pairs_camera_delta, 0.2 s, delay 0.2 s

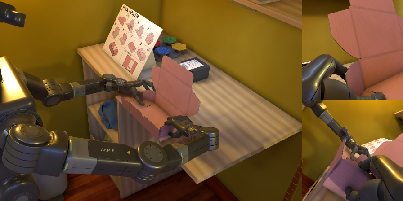R 80 134 1305, -32 42 85, -48 -85 24, 12, tips 18 44 121, 21 71 125, 4 71 124, -12 71 122, -27 92 108. L -7 -11 1525, 67 74 -1, -73 66 20, 36, tips 55 -12 119, 19 -53 126, 5 -73 126, -12 -106 122, -28 -104 102. Base. Camera 1797, 4 -81 -58

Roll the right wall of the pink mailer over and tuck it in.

R: position x=-4 y=+17 z=+15 rotation rx=-0.5 ry=-0.1 rz=+0.9 grip=-12 thumb thumb_x=-1 thumb_y=+13 thumb_z=-5 index index_x=-1 index_y=-10 index_z=-2 middle middle_x=+0 middle_y=-1 middle_z=+0 ring ring_x=+0 ring_y=-3 ring_z=-1 little little_x=-1 little_y=+0 little_z=+1 | L: position x=-1 y=+13 z=+6 rotation rx=+1.7 ry=+0.1 rz=-0.1 grip=+19 thumb thumb_x=-16 thumb_y=+20 thumb_z=+2 index index_x=+0 index_y=+2 index_z=-1 middle middle_x=+1 middle_y=-1 middle_z=+0 ring ring_x=+0 ring_y=+0 ring_z=+0 little little_x=+0 little_y=+0 little_z=+0 | base forward=+0 left=+0 turn_left=+0.0
